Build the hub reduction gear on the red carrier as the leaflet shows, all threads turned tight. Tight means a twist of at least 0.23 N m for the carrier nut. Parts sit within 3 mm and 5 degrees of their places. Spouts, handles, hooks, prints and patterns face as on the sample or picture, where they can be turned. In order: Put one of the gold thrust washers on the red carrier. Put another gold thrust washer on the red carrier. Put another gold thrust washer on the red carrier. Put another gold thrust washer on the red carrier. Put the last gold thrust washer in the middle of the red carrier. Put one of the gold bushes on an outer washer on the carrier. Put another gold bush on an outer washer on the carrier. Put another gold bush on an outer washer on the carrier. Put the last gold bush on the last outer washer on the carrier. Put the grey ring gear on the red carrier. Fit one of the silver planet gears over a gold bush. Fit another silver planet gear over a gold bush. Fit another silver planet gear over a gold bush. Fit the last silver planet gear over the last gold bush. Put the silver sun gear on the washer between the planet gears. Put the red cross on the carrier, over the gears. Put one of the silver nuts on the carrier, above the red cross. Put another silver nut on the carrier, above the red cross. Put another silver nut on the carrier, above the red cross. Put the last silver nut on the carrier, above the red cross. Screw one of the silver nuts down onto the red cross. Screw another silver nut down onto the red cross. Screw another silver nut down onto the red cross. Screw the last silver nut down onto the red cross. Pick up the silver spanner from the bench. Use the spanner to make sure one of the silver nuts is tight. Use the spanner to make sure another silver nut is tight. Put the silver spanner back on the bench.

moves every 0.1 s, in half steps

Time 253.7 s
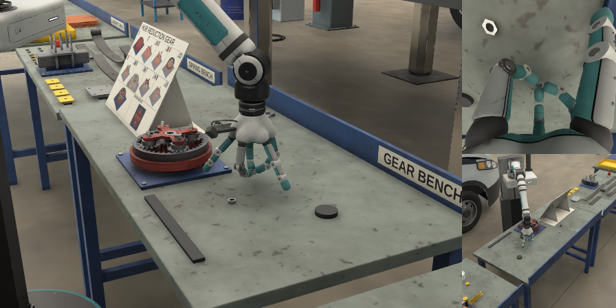C521 R509633570500600500552500585014t500485632i603467638m509512632r491512632l398467638e434503591

R489410504500514500500i494502504m497497498
R475416509500514500500
R462428514501514502500i495502503
R451446518501514502500
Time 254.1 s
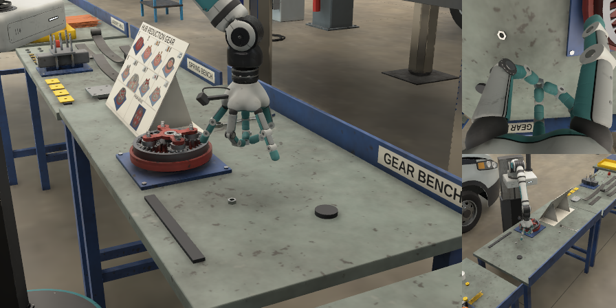C521 R504615572500600500561500580014t500485632i597469642m509513632r491512632l400467640e430486593

R439462522500514500500
R424478528500516500500i497501501
R414486534501518502500
R404494537501520502500i497501501
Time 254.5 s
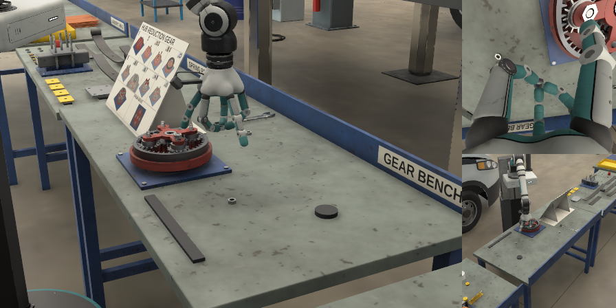C521 R492610577500600500569500573014t500485632i593470644m509513632r491512632l400467640e423471596

R399498540500520500500i497501501
R394500540500520500500
R394500540501520502500
R395502542501518502500
